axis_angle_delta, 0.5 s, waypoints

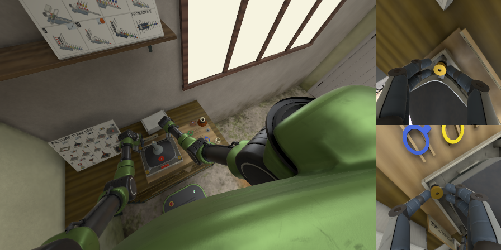R 582 -96 882, -21 9 -97, -89 40 23, 27, tips 0 -23 146, 12 22 147, -12 21 146. L 582 151 881, -17 16 -97, 68 -70 -23, 28, tips 0 24 145, 12 -22 146, -12 -21 146. Base. Camera 95 -29 1820, 47 -23 -85, -43 -90 0

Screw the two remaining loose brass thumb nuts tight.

right position: 0.3 -0.1 0.1; rotation: 0.01 -0.02 1.00 22.1; gripper: 2.7; thumb: 0.0 0.1 -0.1; index: 0.0 0.1 -0.1; middle: 0.0 0.0 0.0
left position: 0.1 -0.1 -0.1; rotation: -0.01 -0.02 1.00 21.9; gripper: 2.7; thumb: 0.0 -0.2 0.0; index: 0.0 0.0 0.0; middle: 0.0 0.0 0.0
